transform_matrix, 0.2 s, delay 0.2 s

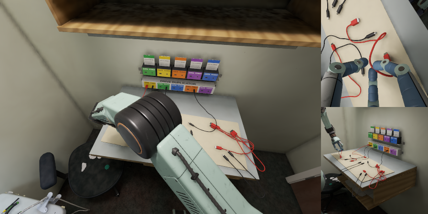R 389 389 911, 22 -46 -86, -38 77 -51, 9, tips 0 -23 147, 8 1 143, -8 0 143. Base. Head 8 50. Camera 46 221 1555, 64 9 -77, 14 -99 0
matrix: -0.899 -0.376 0.223 0.389 -0.437 0.774 -0.458 0.389 -0.001 -0.510 -0.860 0.911; gripper: 0.009; thumb: 0.000 -0.023 0.147; index: 0.008 0.001 0.143; middle: -0.008 0.000 0.143
base: 0.000 0.000 0.000
head: 0.141 0.871

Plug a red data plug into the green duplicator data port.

matrix: -0.935 -0.305 0.178 0.389 -0.353 0.807 -0.473 0.434 0.001 -0.506 -0.863 0.893; gripper: 0.000; thumb: 0.000 -0.023 0.146; index: -0.001 0.000 0.138; middle: 0.001 -0.001 0.138
